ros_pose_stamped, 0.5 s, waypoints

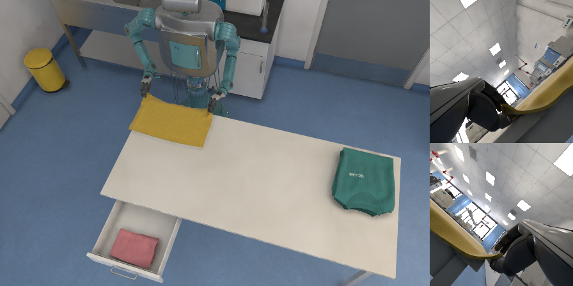R 336 -230 848, 83 12 -55, 54 8 84, 19, tips 15 28 124, 21 60 125, 4 63 125. L 338 219 849, 83 -11 -55, -54 8 -84, 16, tips 15 -30 124, 21 -60 126, 4 -63 125. Base. Camera 1607 699 2678, -49 -18 -85, -30 95 -3
right_pose: {position: {x: 0.3356, y: -0.2301, z: 0.8476}, orientation: {x: 0.575, y: 0.665, z: 0.361, w: 0.311}}
right_gripper: {position: 0.0187}
right_thumb: {thumb_x: 0.0152, thumb_y: 0.0279, thumb_z: 0.1241}
right_index: {index_x: 0.0211, index_y: 0.0600, index_z: 0.1254}
right_middle: {middle_x: 0.0042, middle_y: 0.0632, middle_z: 0.1249}
left_pose: {position: {x: 0.3377, y: 0.2193, z: 0.8490}, orientation: {x: -0.577, y: 0.663, z: -0.359, w: 0.314}}
left_gripper: {position: 0.0162}
left_thumb: {thumb_x: 0.0154, thumb_y: -0.0301, thumb_z: 0.1244}
left_index: {index_x: 0.0207, index_y: -0.0598, index_z: 0.1256}
left_middle: {middle_x: 0.0040, middle_y: -0.0627, middle_z: 0.1250}
base: {forward: 0.0000, left: 0.0000, turn_left: 0.000}

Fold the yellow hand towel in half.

right_pose: {position: {x: 0.3324, y: -0.2310, z: 0.8414}, orientation: {x: 0.575, y: 0.665, z: 0.361, w: 0.311}}
right_gripper: {position: 0.0030}
right_thumb: {thumb_x: 0.0154, thumb_y: 0.0355, thumb_z: 0.1241}
right_index: {index_x: 0.0211, index_y: 0.0496, index_z: 0.1246}
right_middle: {middle_x: 0.0043, middle_y: 0.0555, middle_z: 0.1249}
left_pose: {position: {x: 0.3345, y: 0.2197, z: 0.8435}, orientation: {x: -0.577, y: 0.663, z: -0.359, w: 0.314}}
left_gripper: {position: 0.0000}
left_thumb: {thumb_x: 0.0155, thumb_y: -0.0386, thumb_z: 0.1244}
left_index: {index_x: 0.0207, index_y: -0.0475, index_z: 0.1249}
left_middle: {middle_x: 0.0041, middle_y: -0.0540, middle_z: 0.1250}
